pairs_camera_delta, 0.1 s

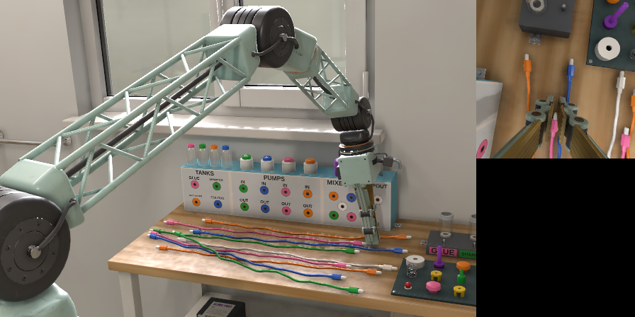R 361 208 1732, 21 95 22, -38 29 -88, 7. Camera 761, -6 -95 -29

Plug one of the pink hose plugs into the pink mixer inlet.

position x=+2 y=+7 z=+1 rotation rx=+0.1 ry=+0.2 rz=-0.7 grip=+14
